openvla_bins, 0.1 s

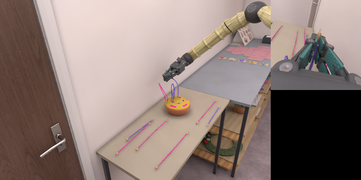R 205 -86 1371, -71 59 -38, -64 -33 70, 6. Base. Camera 847, -8 -88 -48

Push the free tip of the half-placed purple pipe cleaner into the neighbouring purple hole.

132 128 133 148 113 136 0 128 128 128
